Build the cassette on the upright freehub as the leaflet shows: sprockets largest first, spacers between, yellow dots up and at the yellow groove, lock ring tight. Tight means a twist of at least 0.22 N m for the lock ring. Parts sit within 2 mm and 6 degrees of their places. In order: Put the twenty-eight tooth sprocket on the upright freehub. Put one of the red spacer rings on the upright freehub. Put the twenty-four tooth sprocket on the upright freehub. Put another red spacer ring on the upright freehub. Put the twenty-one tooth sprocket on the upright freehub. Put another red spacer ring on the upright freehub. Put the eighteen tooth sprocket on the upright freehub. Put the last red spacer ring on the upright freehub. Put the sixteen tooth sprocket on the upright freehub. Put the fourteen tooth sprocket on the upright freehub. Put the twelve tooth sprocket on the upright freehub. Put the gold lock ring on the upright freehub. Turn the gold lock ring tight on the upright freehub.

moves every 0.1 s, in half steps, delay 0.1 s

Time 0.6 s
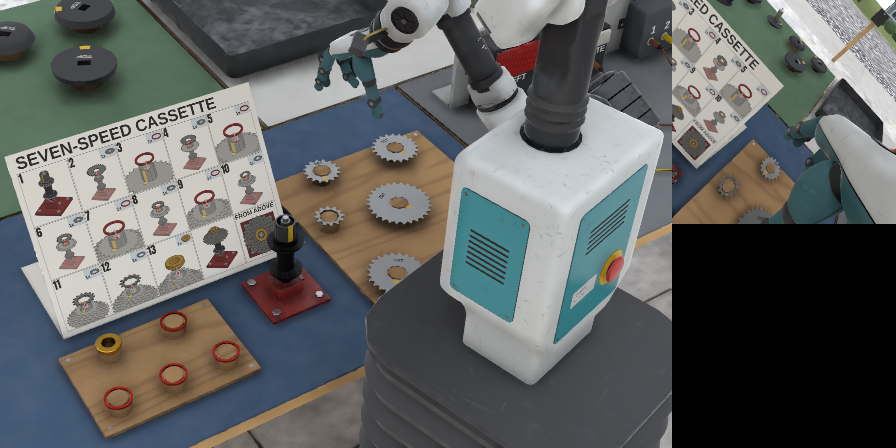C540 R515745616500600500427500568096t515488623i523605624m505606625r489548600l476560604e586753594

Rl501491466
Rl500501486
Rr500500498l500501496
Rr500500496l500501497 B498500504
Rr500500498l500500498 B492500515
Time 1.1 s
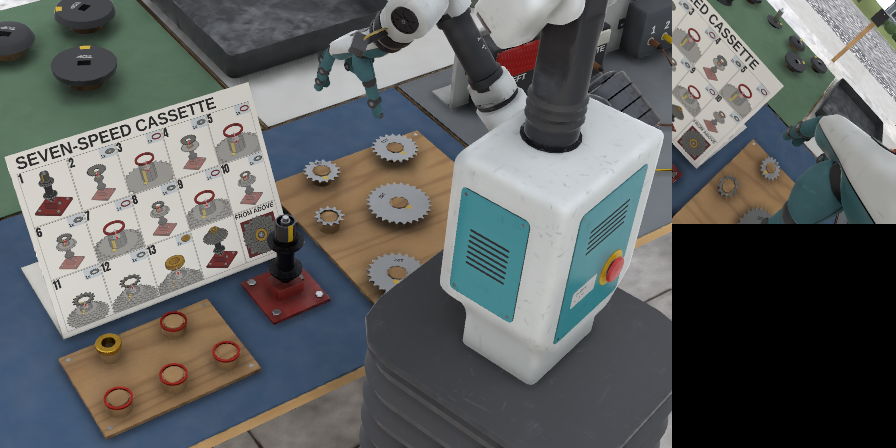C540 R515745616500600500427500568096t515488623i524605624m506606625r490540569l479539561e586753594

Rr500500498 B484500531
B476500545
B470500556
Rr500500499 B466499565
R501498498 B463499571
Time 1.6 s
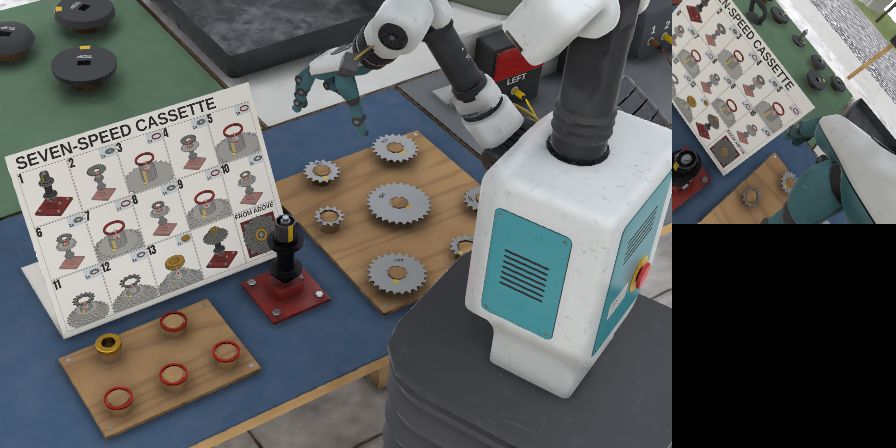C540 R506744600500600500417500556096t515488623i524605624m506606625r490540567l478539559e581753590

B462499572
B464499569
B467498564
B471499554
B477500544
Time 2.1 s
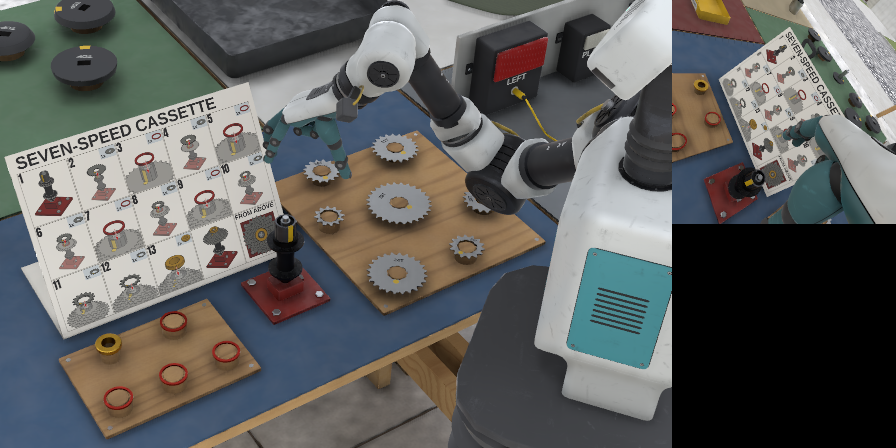C540 R498745571500600500406500533096t515488623i524605624m506606625r490540566l478539559e573753580

B485500529
B493500514
hold
hold
hold
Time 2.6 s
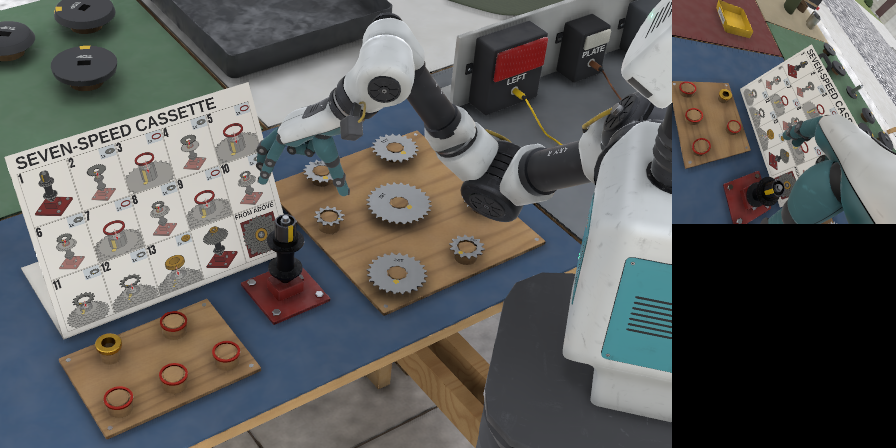C540 R497745562500600500404500526096t515488623i524605624m506606625r490540566l478539559e571753575

hold
hold
hold
hold
R499498496
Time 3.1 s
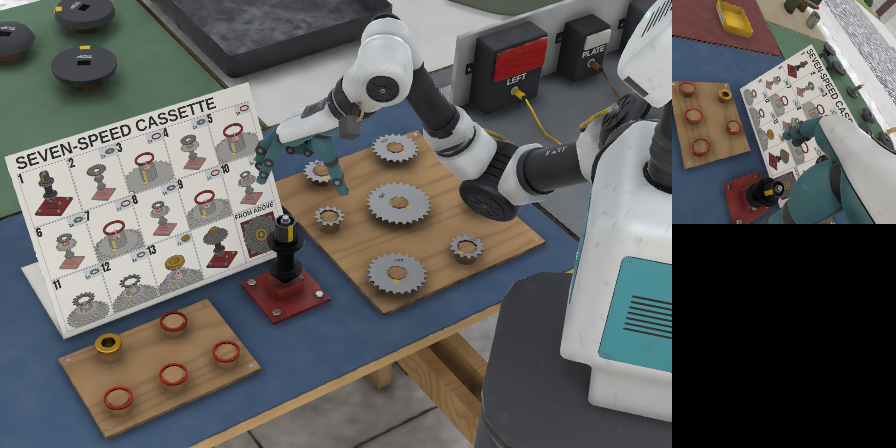C540 R497745562500600500404500526096t515488623i524605624m506606625r490540566l478539559e571753576

R500498492496498501500
R498500486495496504500
R500500484493494504500
R500500477491494505500
R499500475489492505500
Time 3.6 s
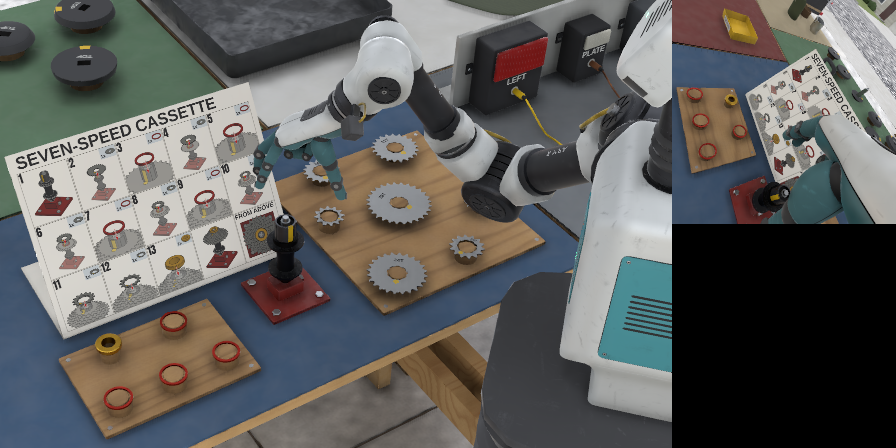C540 R497745560498600496403499523096t515488623i524605624m506606625r490540566l478539559e572754576

R500500469485490506500
R499498467483490507500
R502498464481490507500
R503496460477490508500
R504494455474488509500
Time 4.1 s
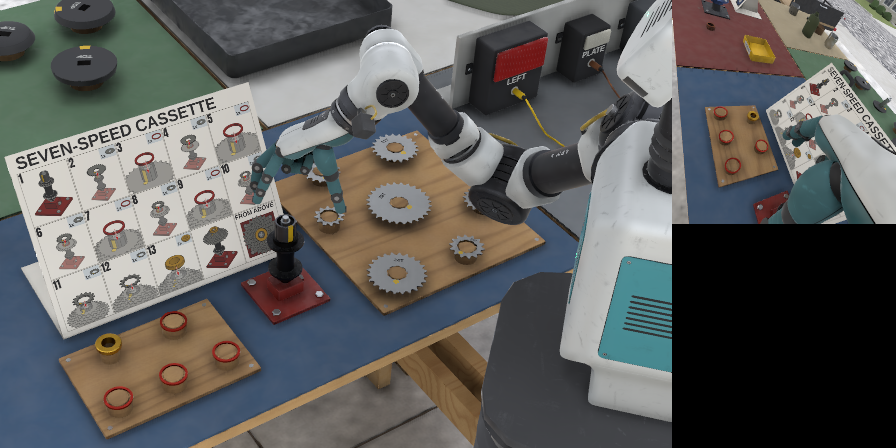C540 R496746552494598482401496516096t515488623i524605624m506606625r490540566l478539559e574755576

R506490453469488509500
R509486450467488509500
R513482449463490508500
R515478448458490507500
R515472450454490507500
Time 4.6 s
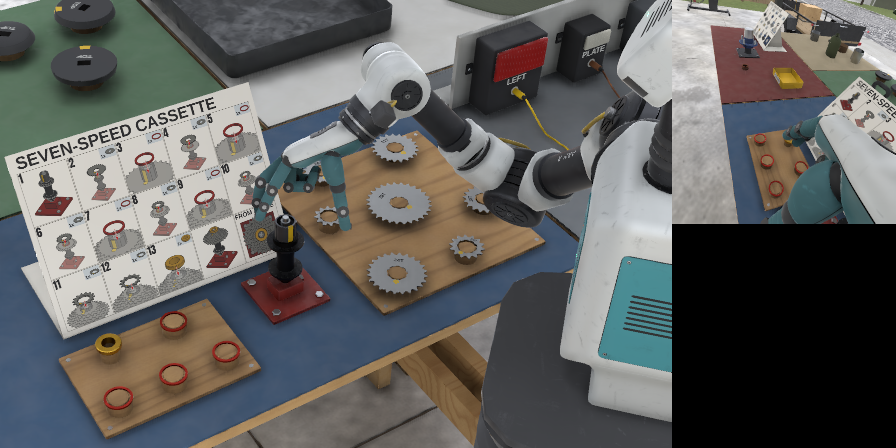C540 R498743539489588454401492508096t515488623i524605624m506606625r490540566l478539559e580757577

R518464451450490506500
R519456457447492504500
R521448463442494502500
R521442471440498500500
R519438480435500497500
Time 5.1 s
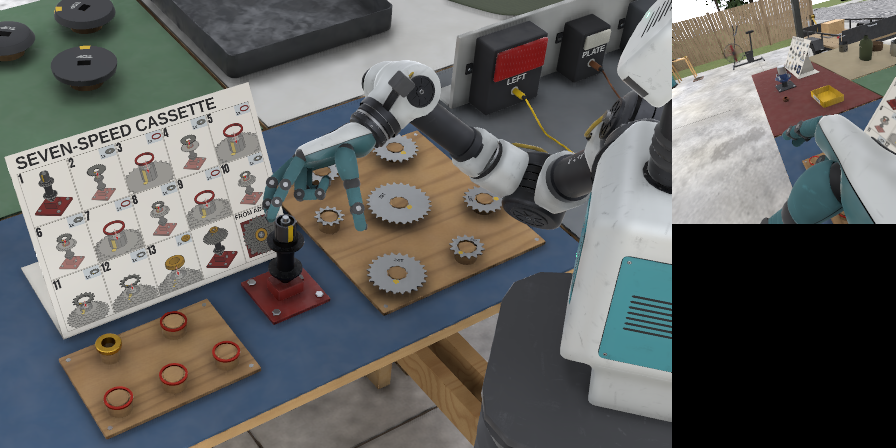C540 R503731527491559420401491505096t515488623i524605624m506606625r490540566l478539559e587759577

R519432493432500496500
R514430506429502493500
R510430522426504489500
R504432538423506486500
R497434557419510483500
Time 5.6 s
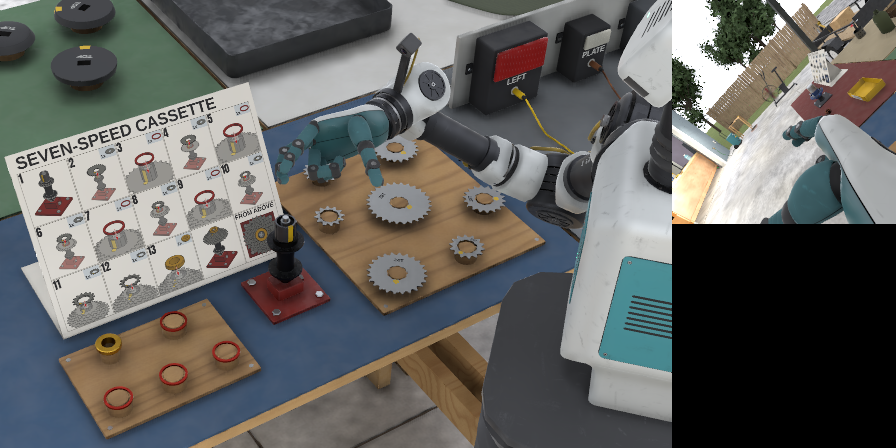C540 R506713528490504401400501510096t515488623i524605624m506606625r490540566l478539559e597760578

R491444573417512479500
R485456587416512476500
R478470601415514472500
R472488616415518470500
R469508627414520468500
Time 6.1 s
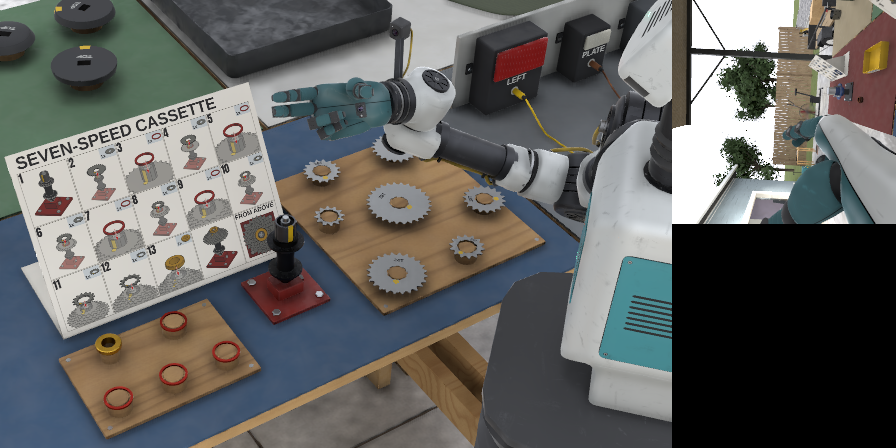C540 R503699551474442423405529510096t515488623i524605624m506606625r490540566l478539559e607759579

R467530634416522465500
R467550642415522461500
R469568643416524461500
R472584645418528460500
R479596641420530460500
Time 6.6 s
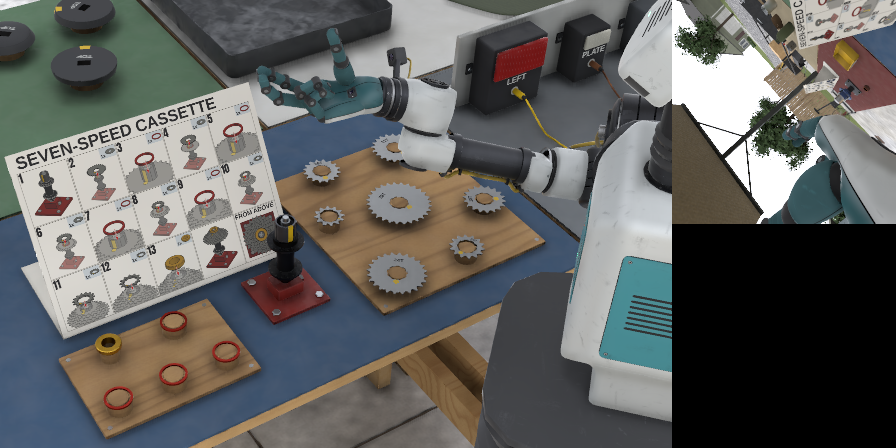C540 R494710589442420485420560494096t515488623i524605624m506606625r490540566l478539559e616757581

R486606637422530459500
R495610630425530461500
R503610624429532462500
R514608617431534461500
R524604610432534463500
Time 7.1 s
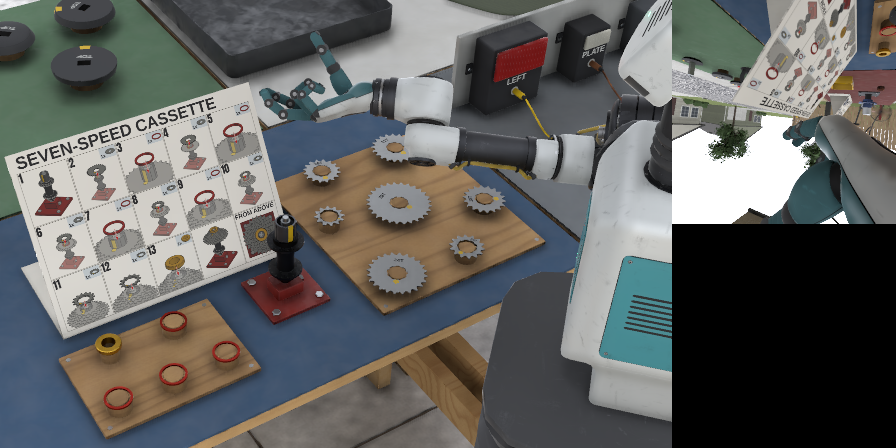C540 R492738625424454546438572469096t515488623i524605624m506606625r490540566l478539559e619752586

R533596597434534464500
R540588584438534465500
R546578570441532467500
R552572558441532469500
R554562545443532472500
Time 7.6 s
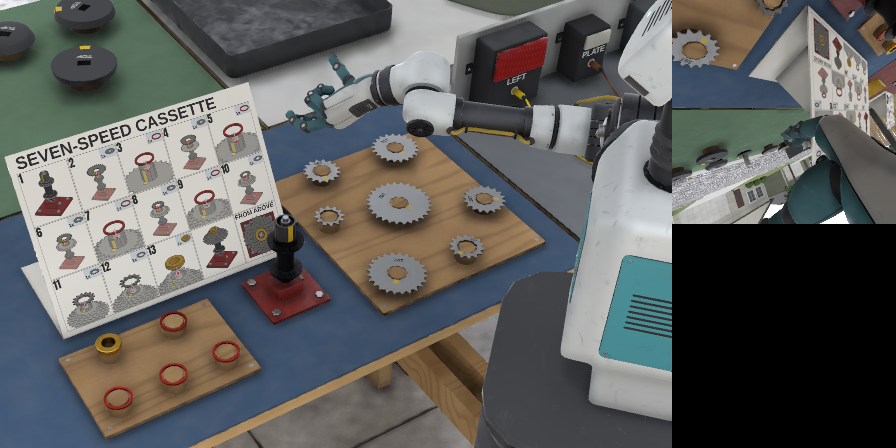C540 R502764649436511576446565446096t515488623i524605624m506606625r490540566l478539559e618744592

R557550532445530474500
R558540521445528474500
R559532511447526475500
R556524501450524477500
R554516491452522478500
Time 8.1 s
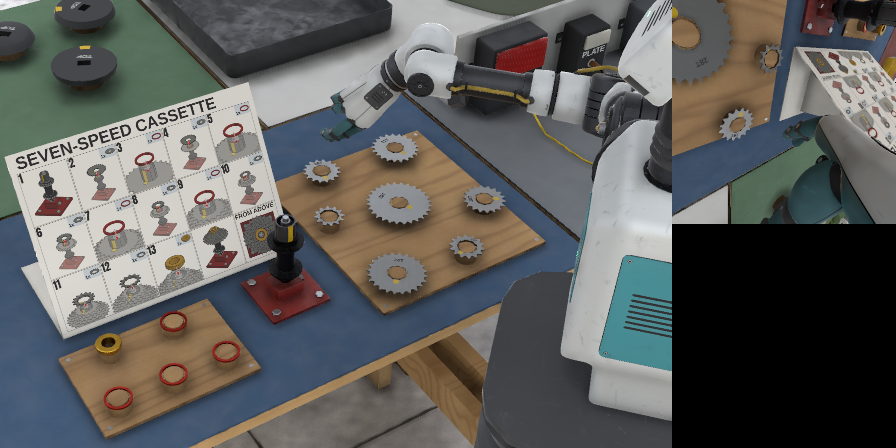C540 R518778656463558572444548433096t515488623i524605624m506606625r490540566l478539559e616734598

R548506485453520480500
R545498481455518481500
R544492478458516483500
R539486475461514486500
R537480475463512487500
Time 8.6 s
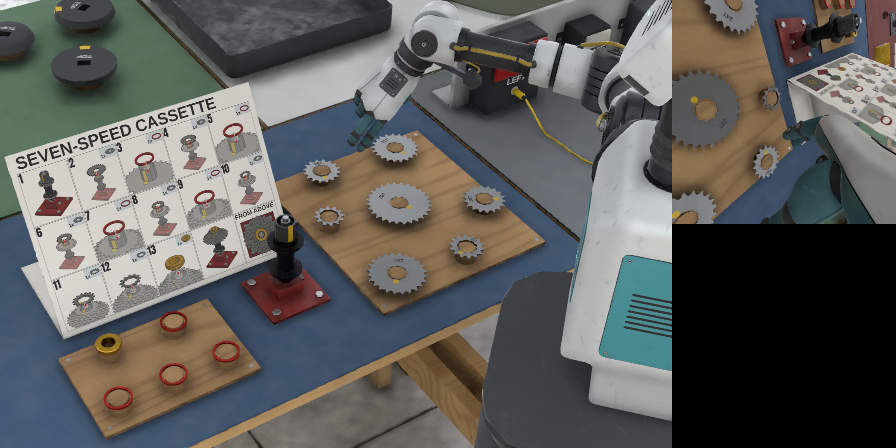C540 R530781651485586548439530427096t515488623i524605624m506606625r490540566l478539559e616726602

R534476474465510487500
R530476473468508488500
R526474474472508489500
R522474475475506490500
R521472478478504494500
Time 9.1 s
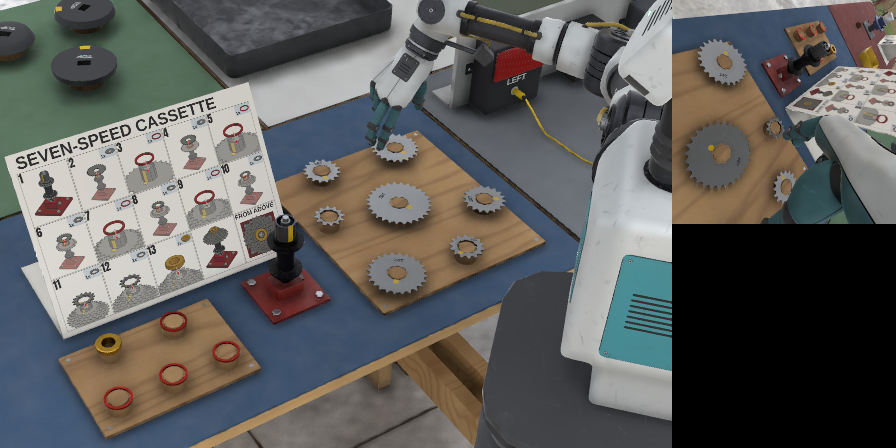C540 R538776644497597523435515425096t515488623i524605624m506606625r490540566l478539559e616720604

R517474479480504495500
R516476481482504495500
R514478484484504494500
R513480486486502496500
R509484487491500496500
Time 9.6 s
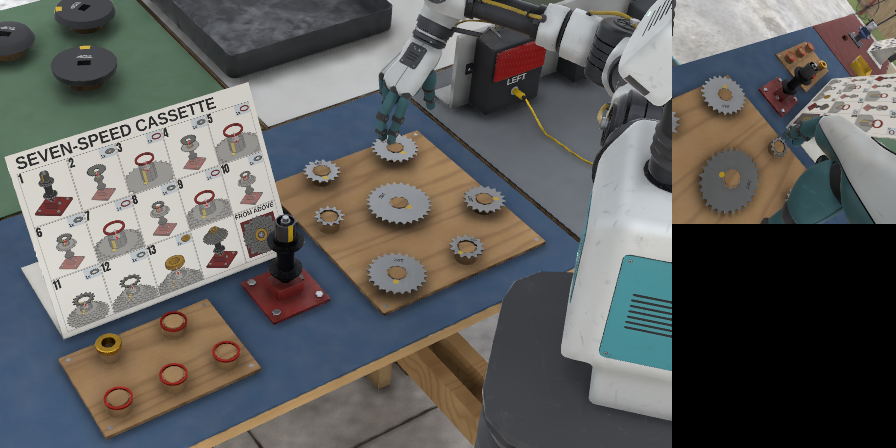C540 R542771640501600507433506426096t515488623i524605624m506606625r490540566l478539559e616716606

R506488490494500500500
R504490493496500499500
hold
hold
hold
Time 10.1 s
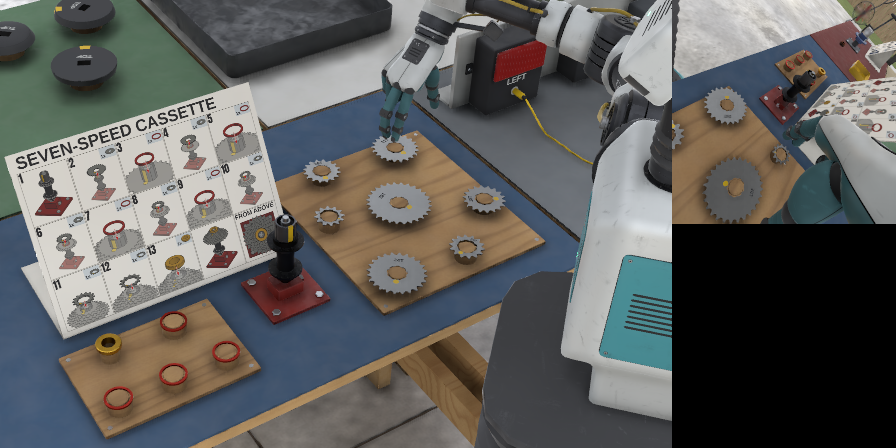C540 R543769638502600502433503426096t515488623i524605624m506606625r490540566l478539559e616715606

hold
hold
R500494494
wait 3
R506510498t500506501i500491501m500493500
R508528500500502500500t500512501i500486501m500488500
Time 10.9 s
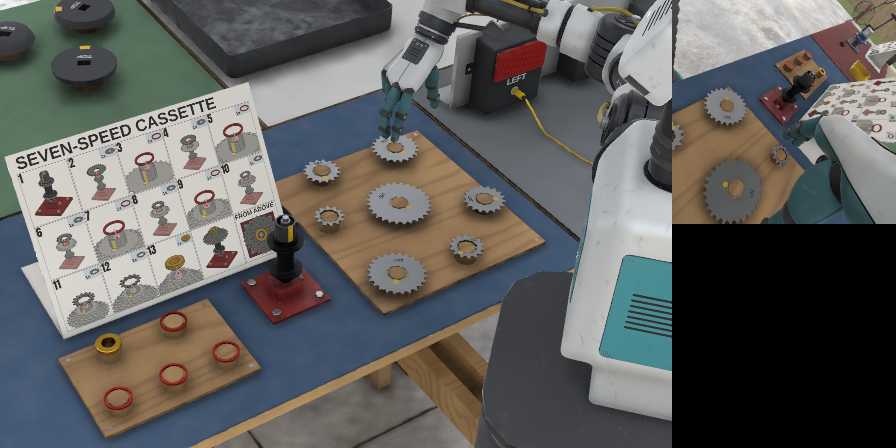C540 R543769638502600502433503425096t515488623i524605625m506606625r490540566l478539559e616714606

R508552500500504500500t500508501i500494500m500488500
R506570498500506500500t500505500i500496500m500495500
R503586497500506500500t500503500
R504596499502508499500t500509501i500494501m500498500r500501499l501501499
R503594497502508501500t500504500i500499500r500501500l501500500
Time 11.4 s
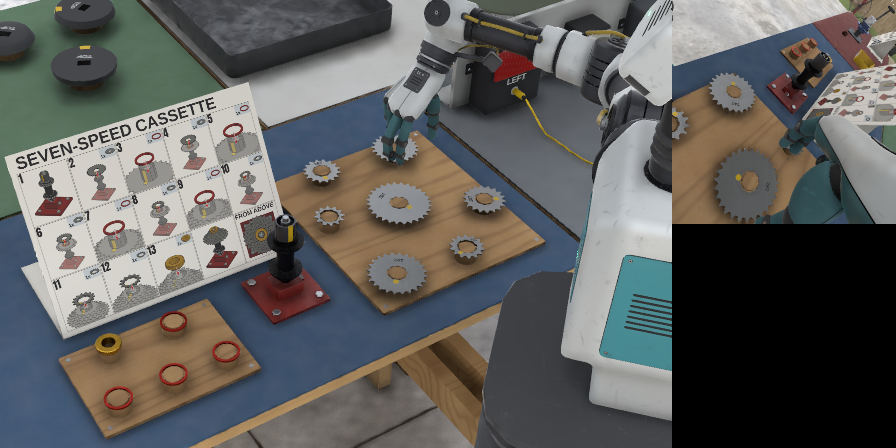C540 R545786639503600502430503428078t515500624i524592626m506594625r490540566l478539559e615723604

R503586497502508501500t500508501i500497500m500495500r500500498l500500499
R501572498t500498500i500502500m500499500r500500501l500500501
R499556498i500502500r500500501
R499538498t500496499
R501522496m500501500
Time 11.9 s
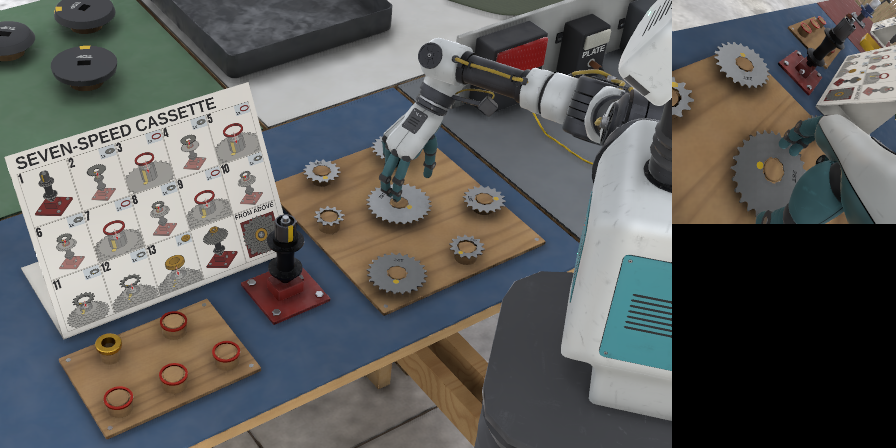C540 R545805639502600502427503431073t515503625i524592626m506591625r490540566l479539560e610736598

R501508496
R501500498
hold
hold
hold
Ri497503500m498513499
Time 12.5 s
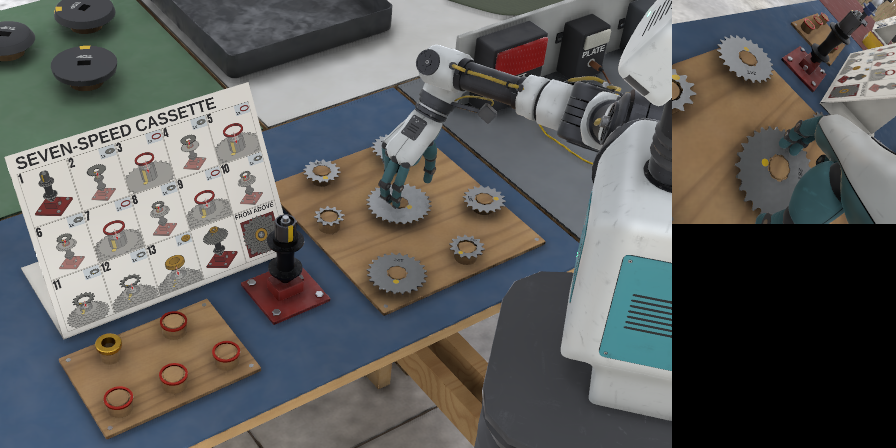C540 R545808639502600503427503431075t515502624i524592626m506592625r490541566l479539560e608739597

R501496496i498513497
Ri500513497m499513498
Ri502512496m500513497
Ri502512496m500513497
Ri501512495m500513496
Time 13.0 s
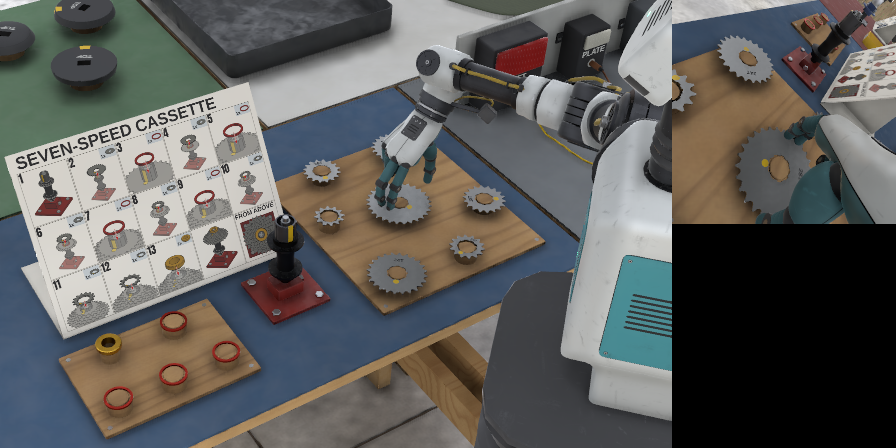C540 R545808639502600503427503431093t515502624i523608622m504612623r490541566l479539560e608739597

Ri501512494m500511496
Ri501511493m500508497
Ri501511493m500505499
Ri501511493m500504500
Ri501510492m500504499
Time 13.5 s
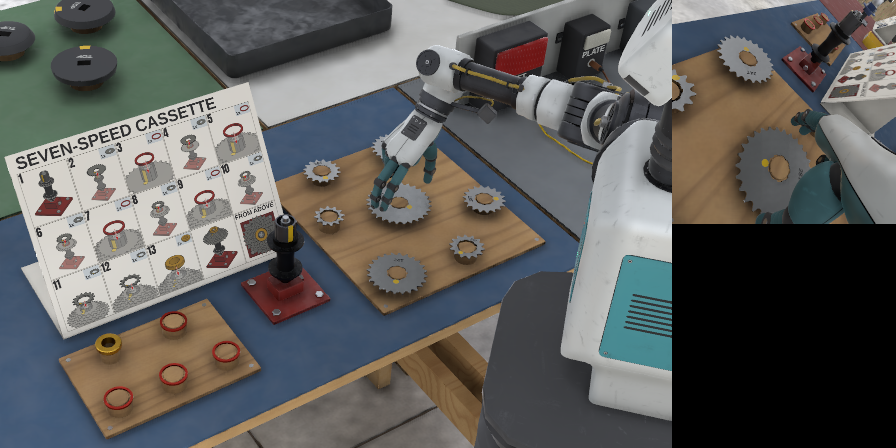C540 R545808639502600503427503431096t515502624i525627612m504627618r490541566l479539560e608739597

Ri501509492m500504499
Rm500504499
R501500498m500504499
R501510498m500504498
R499518498500502500500m500504498
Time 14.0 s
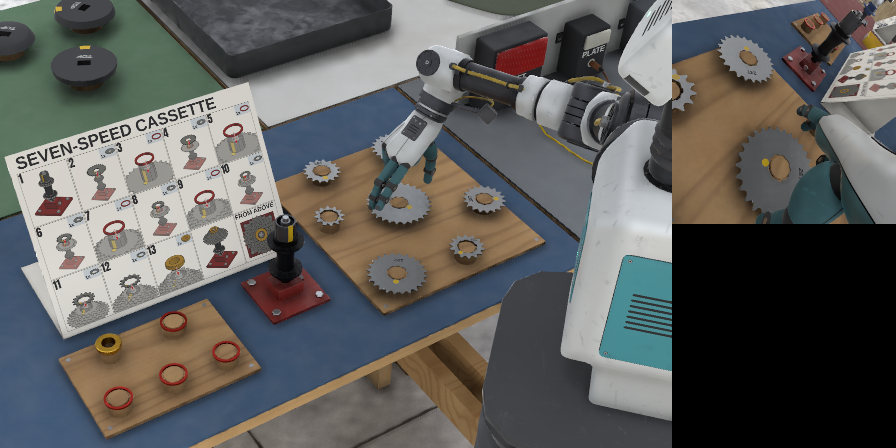C540 R545808639502600503427503431096t515502624i526638603m504633617r490541566l479539560e608739597

R499520498m500504498
R499520496
R498518494m500501500
R498514492
R495508491
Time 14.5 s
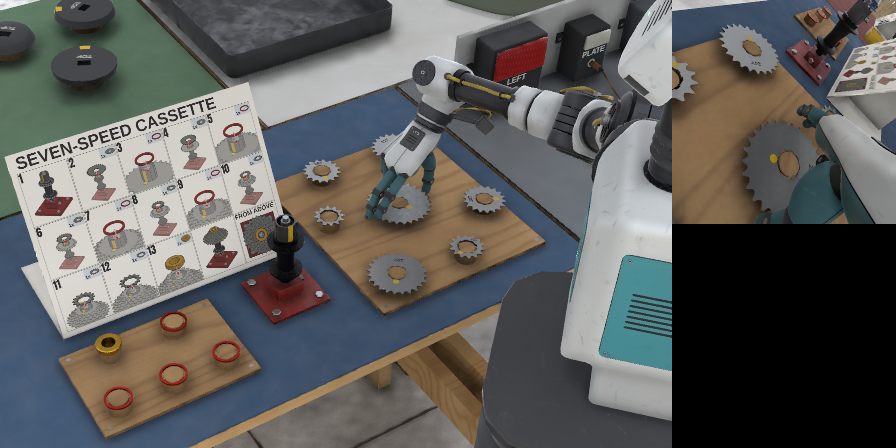C540 R545814639502600503427503432096t515502624i526638603m504638615r490541566l479539560e604742595

R495502491
hold
hold
hold
Rm500491505
hold
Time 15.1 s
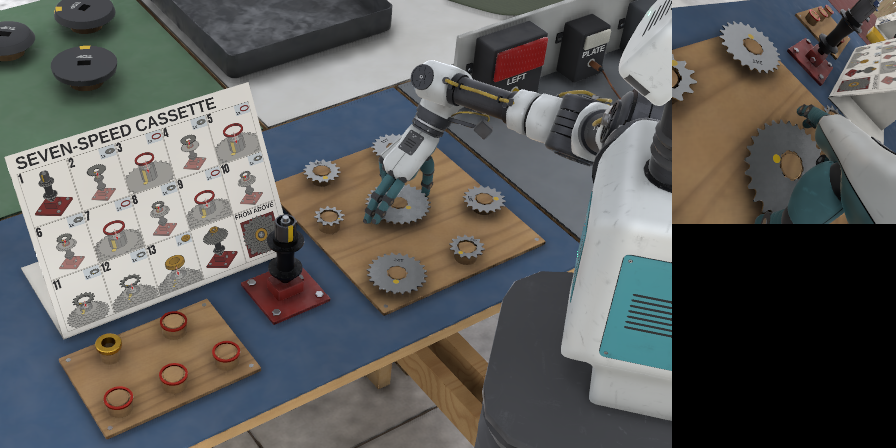C540 R544815638502600503427503432096t515501624i526638603m504638615r490541566l479539560e604743594

Rm500493504
Rm500496502
Rm499494502
R499496496499500498500
Rm499493502
Rm500492503
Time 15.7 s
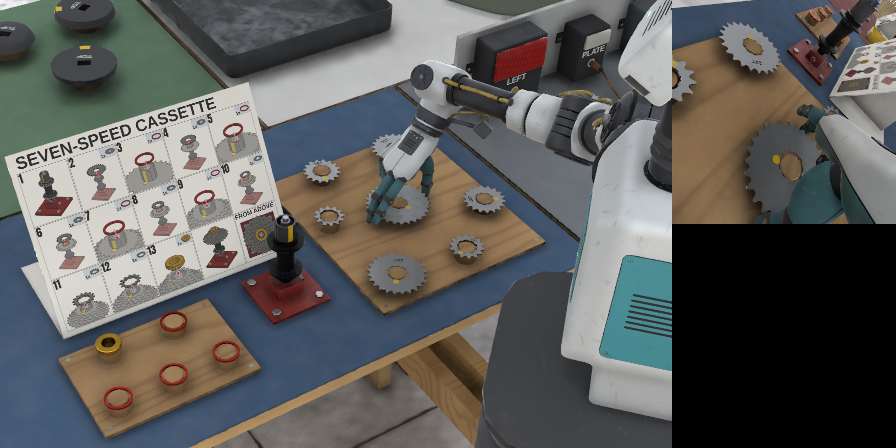C540 R544815638502600502427504432096t516500624i526638603m504628620r490541566l479539560e603743594

Rm501492504
R501496498
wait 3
R501488498
R501482498
hold
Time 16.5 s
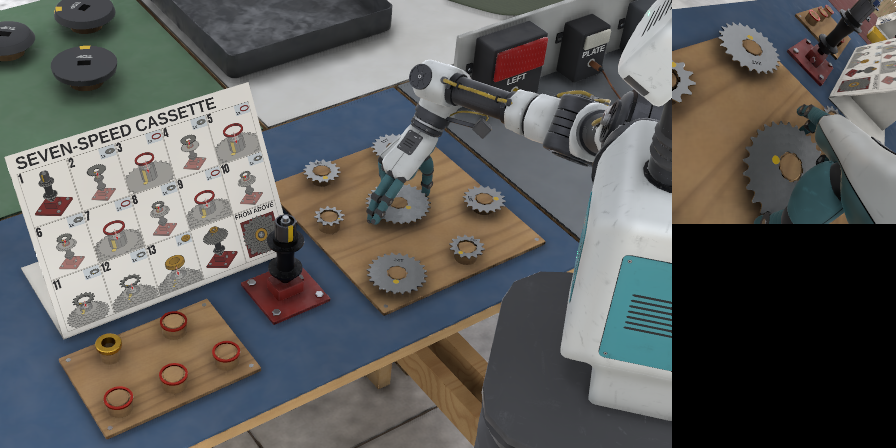C540 R544815638503600502427504432096t516500624i526638603m504627621r490541566l479539560e603743594

R501490496
hold
hold
hold
R501476496
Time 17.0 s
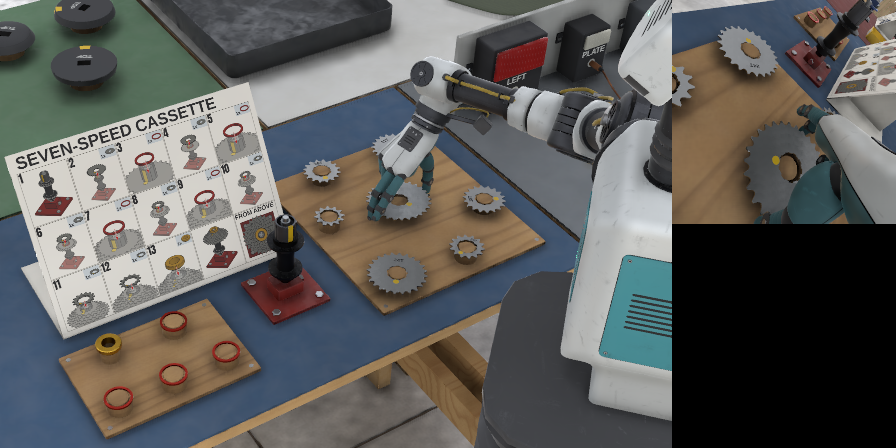C540 R544813638503600502427504432096t516499624i526638603m504626621r490541566l479539560e605742595

R498454494
R490426488
R481410476500502500500
R468400459500506500500
R456404446498508501500
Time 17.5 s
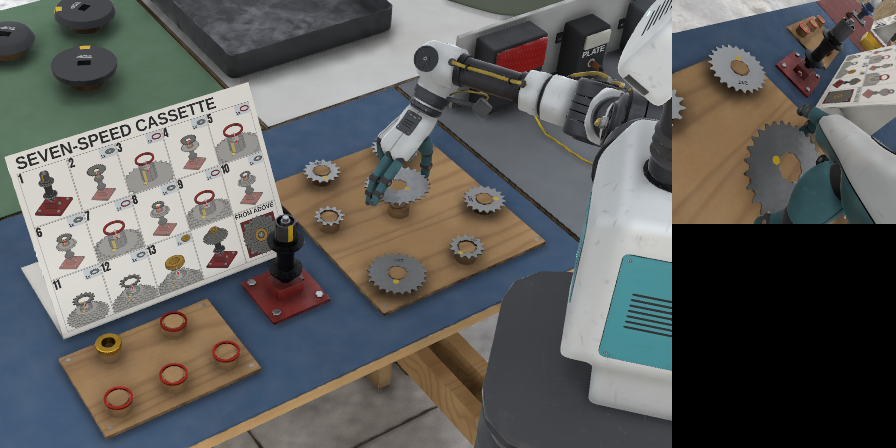C540 R542801636503600503426504432096t516499624i526638603m504626621r490541566l479539560e611736598

R445412436498506499500
R437422430498506499500
R431434424498508499500
R427444418498508501500
R425454415498508501500
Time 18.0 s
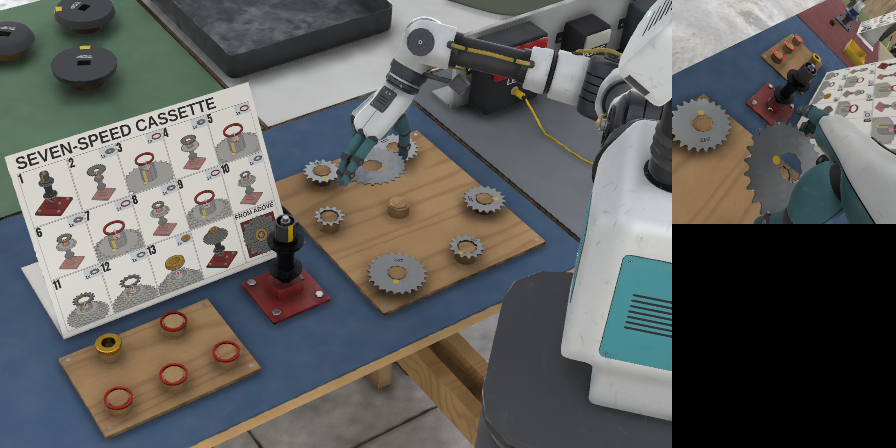C540 R528781621504600501422504437096t516499624i526638603m504626621r490541566l479539560e613730601

R424462413498506501500
R422472414498506499500
R420482412498506499500
R422494412498506499500
R427504417500506500500
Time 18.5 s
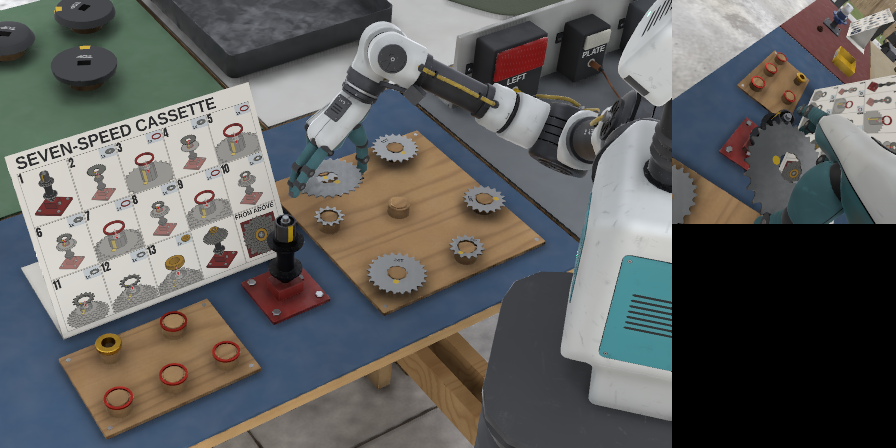C540 R509773600505600499419504442096t516499624i526638603m504626621r490541566l479539560e595748590

R441518431
R457526450
R477528471
R489522484
R498514494
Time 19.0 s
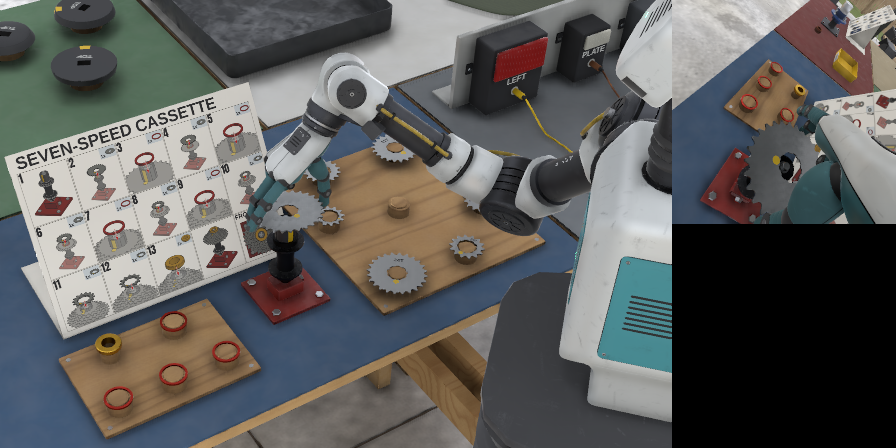C540 R495778585506600499417504444096t516499624i526638603m504626621r490541566l479539560e578759573

hold
hold
hold
R501496498502500501500
R501498498503498503500
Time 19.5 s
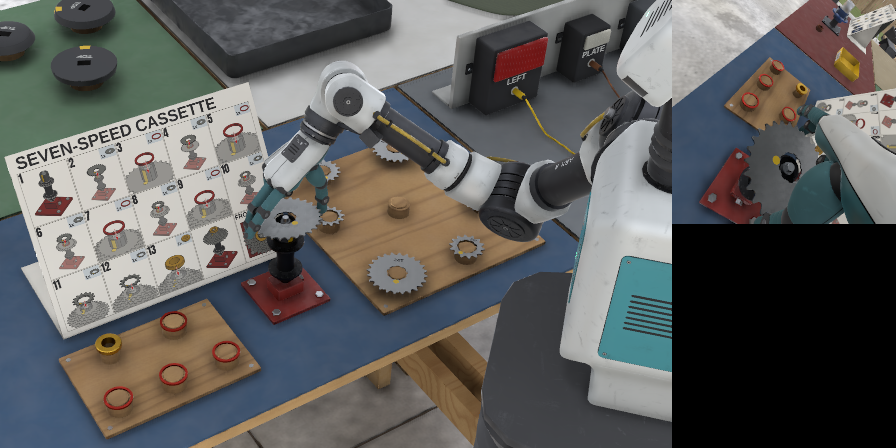C540 R495781585505600499417504444096t516499624i526638603m504626621r490541566l479539560e578760572

hold
hold
hold
R501498498502502501500
hold
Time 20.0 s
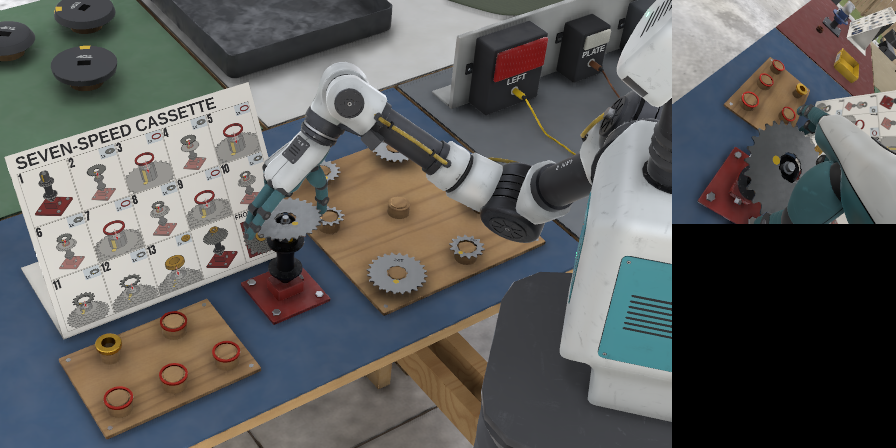C540 R495781585504600500418504443096t516499624i526638603m504626621r490541566l479539560e579760572

hold
R501498498
hold
R503498497
hold
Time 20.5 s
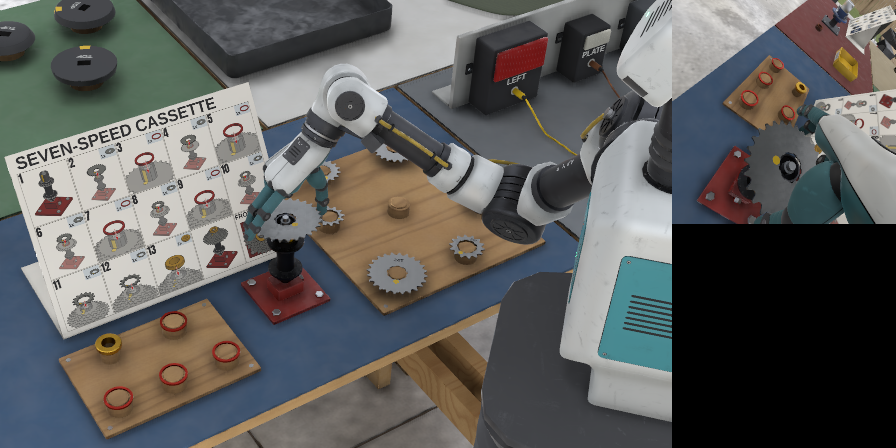C540 R495782585504600501417504444096t516499624i526638603m504626621r490541566l479539560e579761571

R503498495
hold
R503498495502500501500
hold
R501496496505500503500
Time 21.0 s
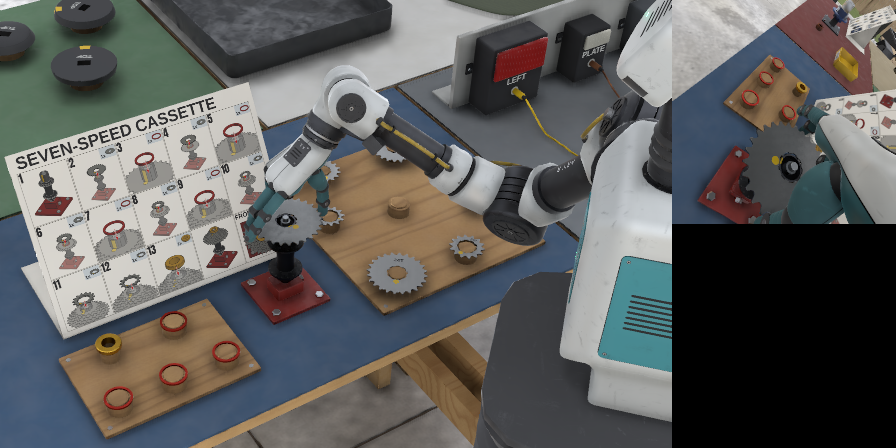C540 R495782584503600502417504444096t516499624i526638603m504626621r490541566l479539560e580761571

R501496496505500503500
R501498498505500503500
R502498499505500503500
R501498498505500503500
hold
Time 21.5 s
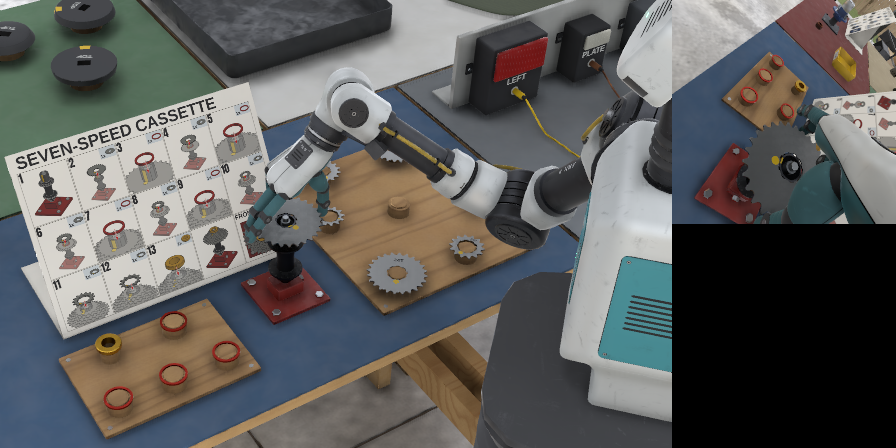C540 R495782584501600506417504444096t516499624i526638603m504626621r490541566l479539560e581762570

R501498498501500502500
hold
hold
hold
R501494498
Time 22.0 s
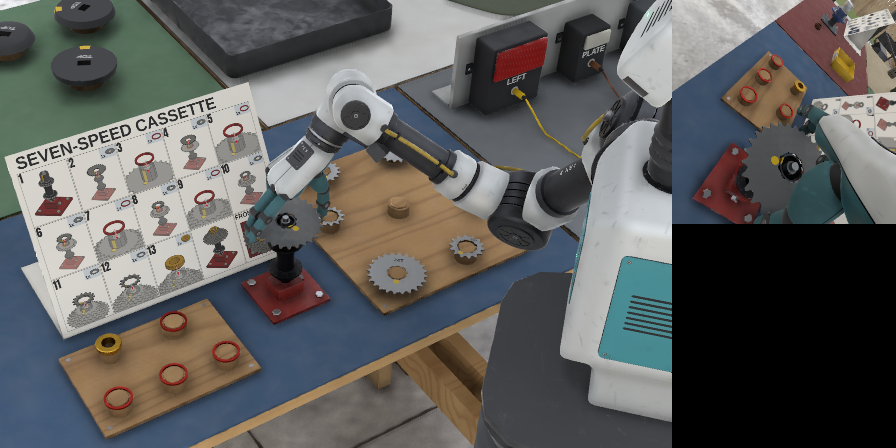C540 R495783584500600506417503444096t516499624i526638603m504626621r490541566l479539560e581763570

R501490498
R499488498
R499488498
hold
hold
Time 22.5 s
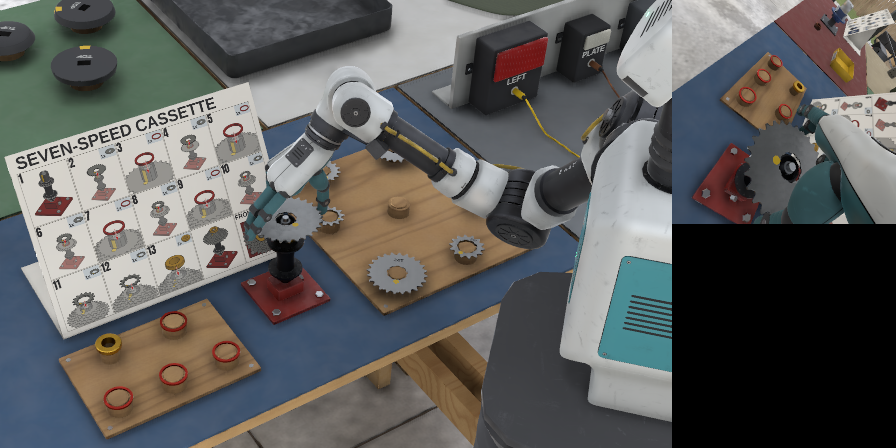C540 R495781585500600506417504444096t516499624i526638603m504626621r490541566l479539560e581762570

hold
R499496498495500497500
R500496500490498494500
R500494500492498494500
hold
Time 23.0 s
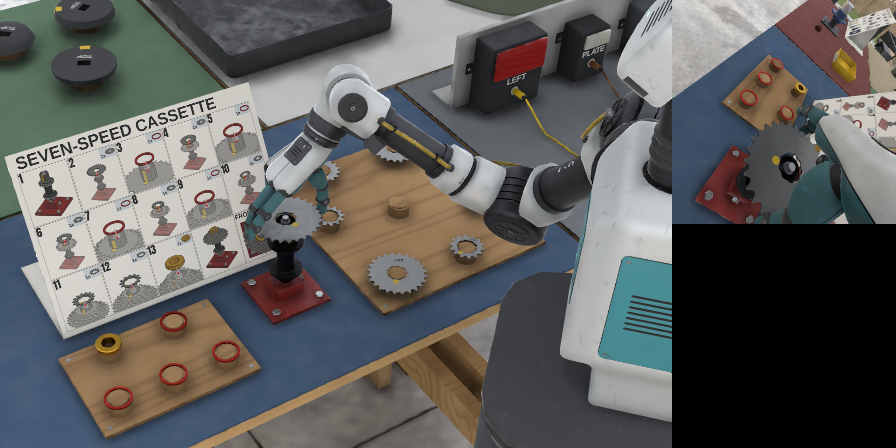C540 R495781585503600502418503443096t516499624i526638603m504626621r490541566l479539560e580761571

hold
hold
R501498498
R501500498502502501500
R499500498
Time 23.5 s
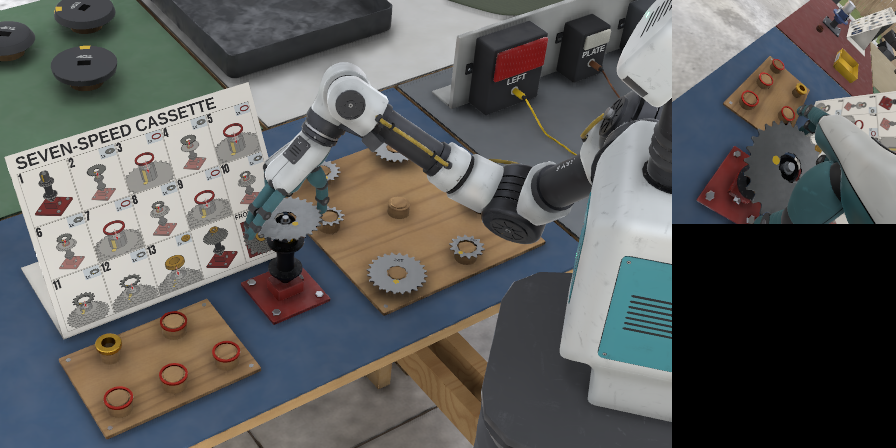C540 R495781585503600502418504443096t516499624i526638603m504626621r490541566l479539560e579761571

hold
R501496498
R503498497
hold
R503496495
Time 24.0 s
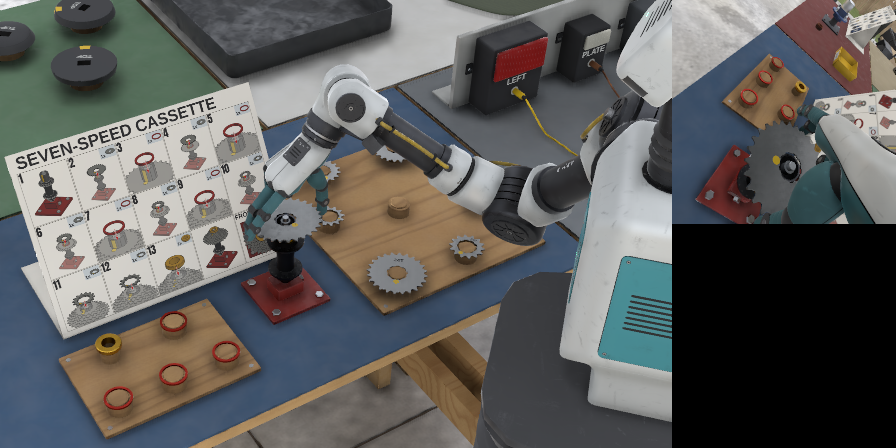C540 R495782585503600503417504444096t516499624i526638603m504626621r490541566l479539560e579761571

R503496495502500501500
hold
R501498496502500501500
R501496496503500503500
R501498498505500503500
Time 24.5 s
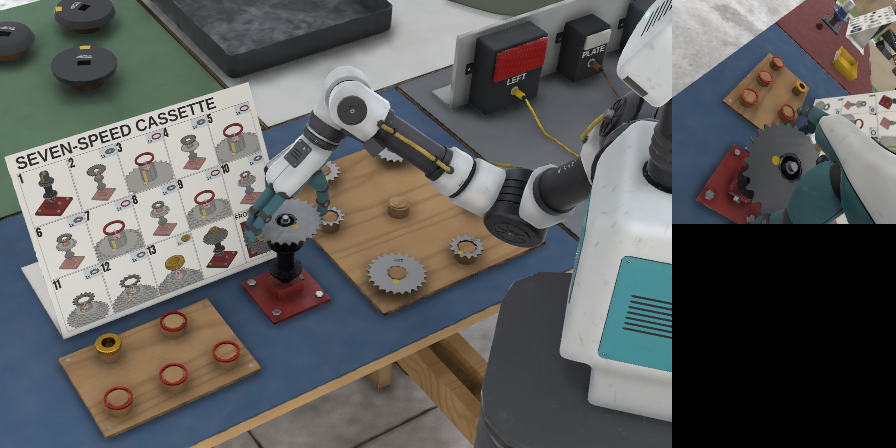C540 R495782584502600504417504444096t516499624i526638603m504626621r490541566l479539560e580762570

R501498498505500503500
R501498498505500503500
R501498498505500503500
hold
hold
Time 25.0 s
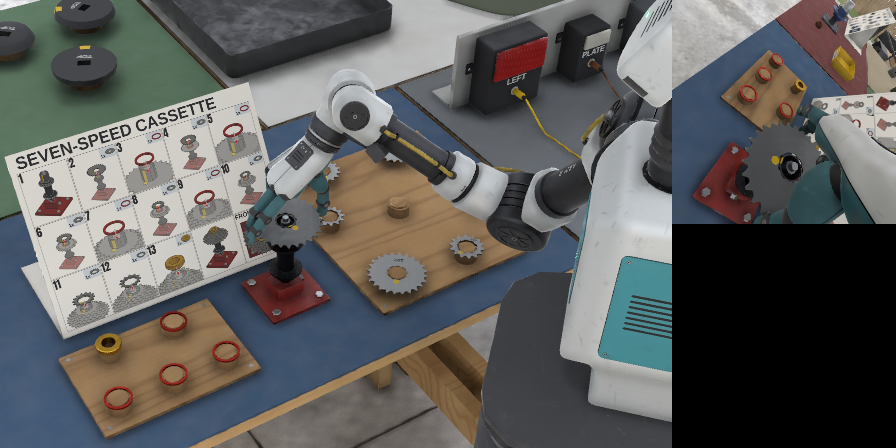C540 R495782584500600508417504444096t516499624i526638603m504626621r490541566l479539560e581763569

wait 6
R501494498
R502492499
R500490500
hold
hold
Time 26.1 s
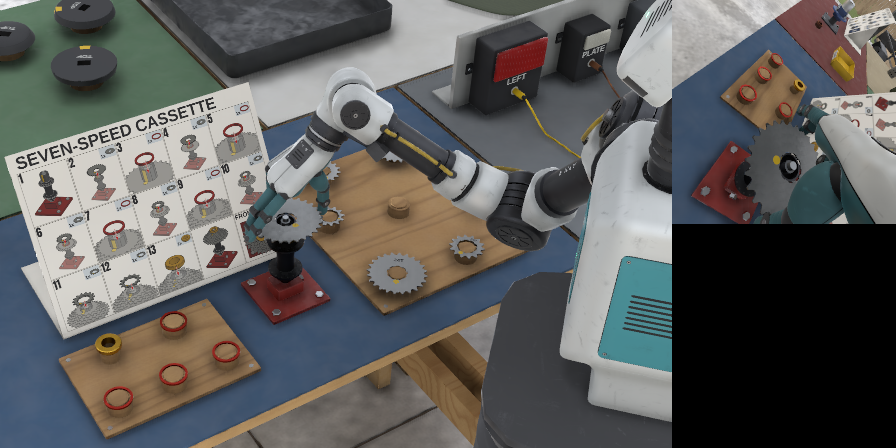C540 R495782585500600508417504444096t516499624i526638603m504626621r490541566l479539560e581763569

hold
hold
hold
R501494498
hold
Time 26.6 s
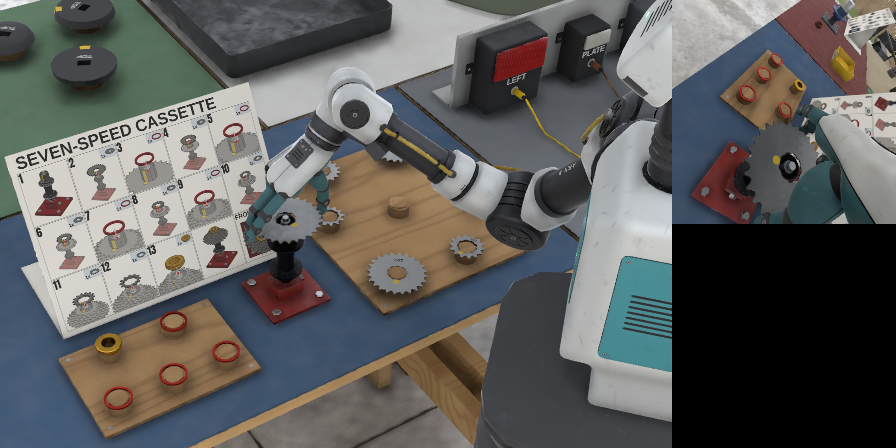C540 R495782585500600508417504444096t516499624i526638603m504626621r490541566l479539560e581763569

hold
hold
R501496498496500499500
R500496500493498496500
R500496500
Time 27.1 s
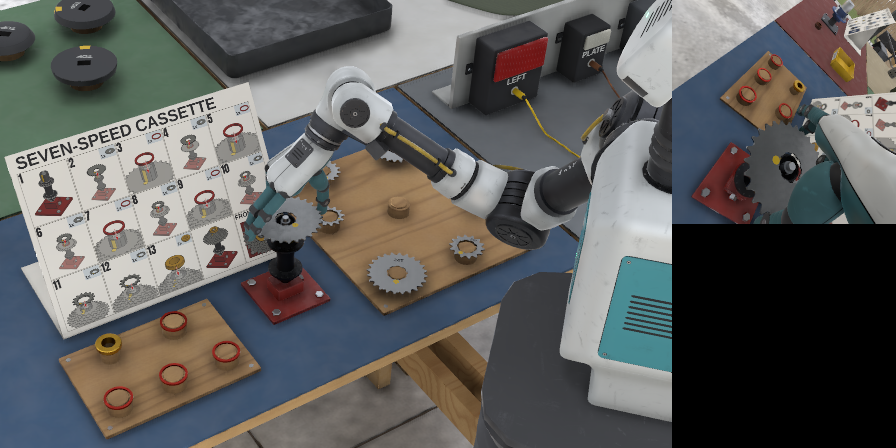C540 R495782585501600506417504444096t516499624i526638603m504626621r490541566l479539560e581762570

R499496496498500499500
R501498496
hold
R503498497
R503496495
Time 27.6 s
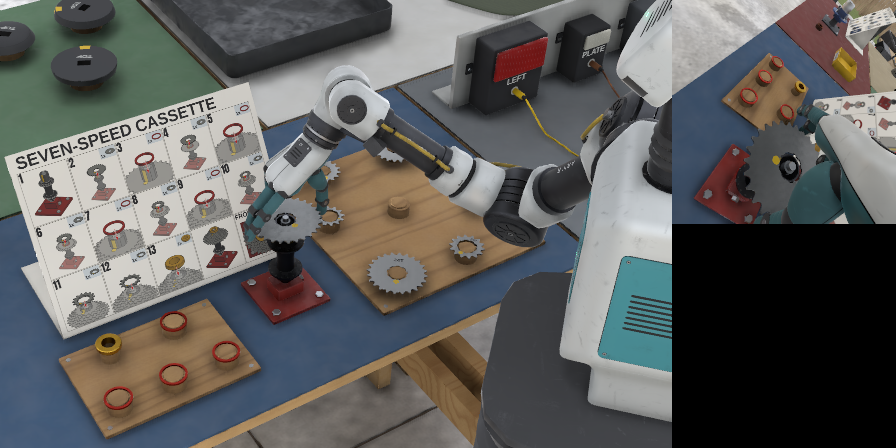C540 R495782585502600504417504444096t516499624i526638603m504626621r490541566l479539560e580762570

R503496495
R503496495501500502500
R501498498502500501500
R501498498503500503500
R501498496505500503500
